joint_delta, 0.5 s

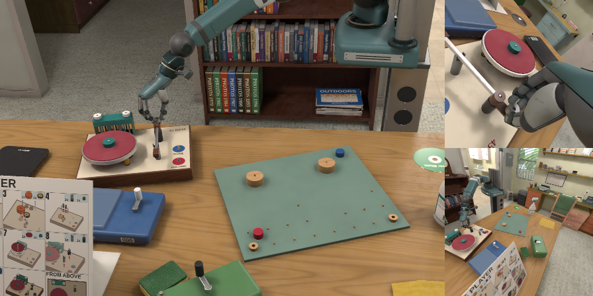R joints -40 70 44 28 10, 650 522 112, -5 9 -99, 85 53 0, 13, tips 14 31 125, 24 59 125, 6 60 125. Torso joints 624. Base. Camera 50 1767 924, 25 -78 -57, -96 -26 -6

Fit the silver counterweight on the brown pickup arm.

R500510495497500487t502510497i499495498m500496498 B500500500
